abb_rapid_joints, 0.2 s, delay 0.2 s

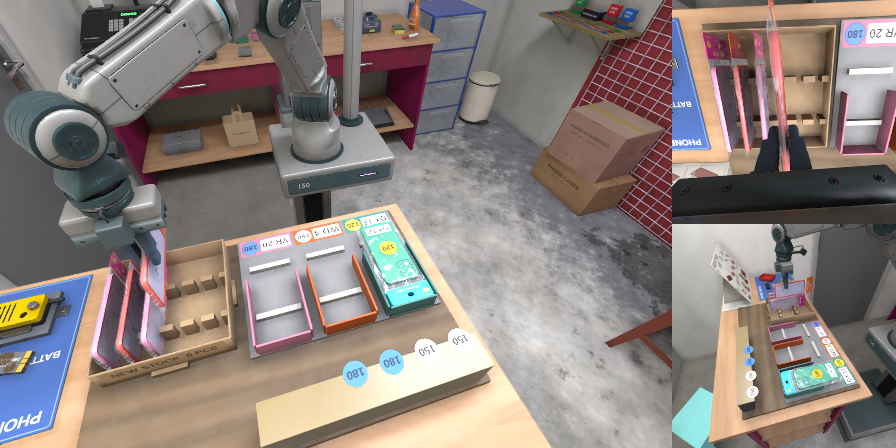R joints 22 37 -28 73 17 73 126, 522 -373 193, 0 -1 -100, -8 100 -1, 10. Torso joints 517. Base. Camera 899 -163 595, -67 18 -73, 26 96 -1
MoveAbsJ [22.3,37.0,-27.6,73.3,16.7,73.2,125.6], vmax, fine, tool0;
g_MoveTo 9.8;
Set_torso [516.8];
Set_base [0.0,0.0,0.0];

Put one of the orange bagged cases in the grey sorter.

MoveAbsJ [22.4,27.4,-21.0,81.3,10.8,73.4,95.2], vmax, fine, tool0;
g_MoveTo 7.1;
